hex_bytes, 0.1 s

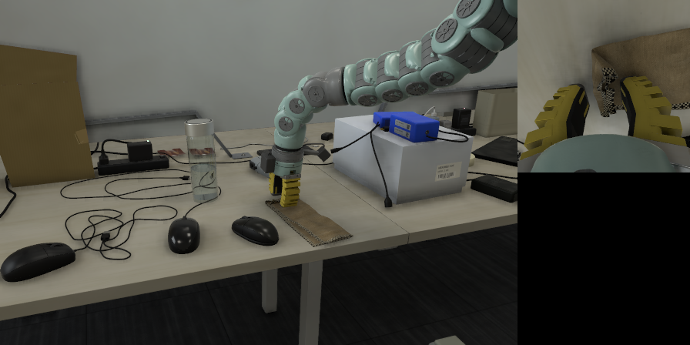R 56 416 976, -7 99 11, 37 13 -92, 36. Camera 437, 0 35 94, 100 0 0

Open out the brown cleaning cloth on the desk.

7EC77F7EE8467F088A9C2
